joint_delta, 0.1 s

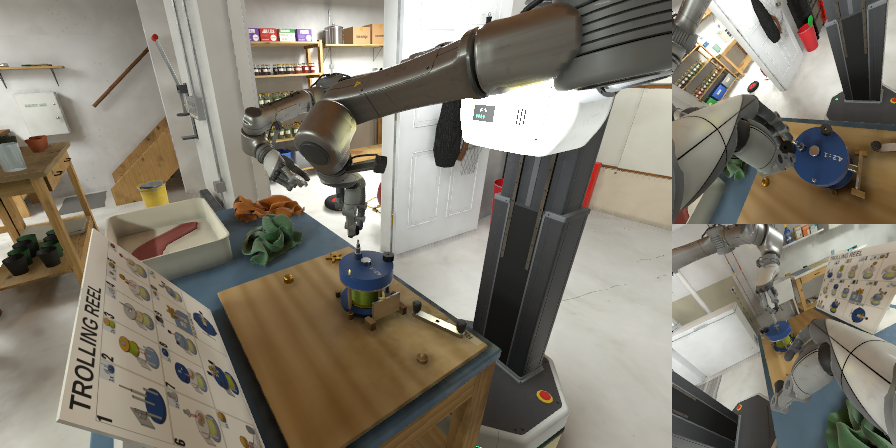R joints 54 66 -61 79 147 -81 -30, 537 -292 211, -71 41 -57, 50 87 0, 21, tips 15 24 122, 17 77 124, 7 47 80, -11 43 71. L joints 86 42 -86 94 129 -63 -76, 564 32 207, 0 0 -100, 66 75 0, 18, tips 16 -33 134, 25 -66 135, 7 -67 135, -11 -47 60. Torso joints 803. Base. Camera 852 558 498, -39 -82 -43, -89 44 -4

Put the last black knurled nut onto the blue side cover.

R500501500500500500500500t500500500i500500500m500500500r500501500 L498526493516489549562485t500489497i499505499m500505498r500500500 B500500500
